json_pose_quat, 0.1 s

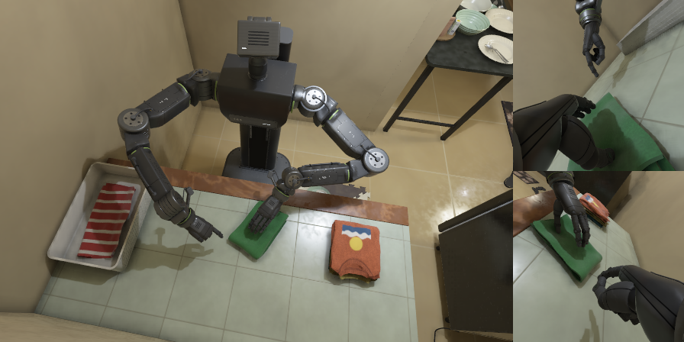R 581 -75 943, -1 -3 -100, 31 95 -3, 0, tips 28 66 79, 24 92 102, 4 34 54, -9 31 50, -19 31 46. L 483 98 893, 30 -17 -94, -81 47 -34, 73, tips 12 -14 104, 18 -98 100, 3 -101 103, -11 -99 99, -26 -92 83. Base. Camera 813 122 1909, -46 -7 -89, -18 98 2
{"right": {"position": [0.581, -0.075, 0.943], "rotation": [0.004, -0.156, -0.988, 0.013], "gripper": 0.000, "thumb": [0.028, 0.066, 0.079], "index": [0.024, 0.092, 0.102], "middle": [0.004, 0.034, 0.054], "ring": [-0.009, 0.031, 0.050], "little": [-0.019, 0.031, 0.046]}, "left": {"position": [0.483, 0.098, 0.893], "rotation": [0.086, -0.493, 0.853, -0.150], "gripper": 0.073, "thumb": [0.012, -0.014, 0.104], "index": [0.018, -0.098, 0.100], "middle": [0.003, -0.101, 0.103], "ring": [-0.011, -0.099, 0.099], "little": [-0.026, -0.092, 0.083]}, "base": [0.000, 0.000, 0.000]}

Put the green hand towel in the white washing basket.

{"right": {"position": [0.582, -0.075, 0.943], "thumb": [0.027, 0.066, 0.079]}, "left": {"rotation": [0.086, -0.493, 0.853, -0.151], "gripper": 0.076, "thumb": [0.013, -0.011, 0.104], "middle": [0.004, -0.101, 0.103]}, "base": [-0.003, 0.000, 0.000]}
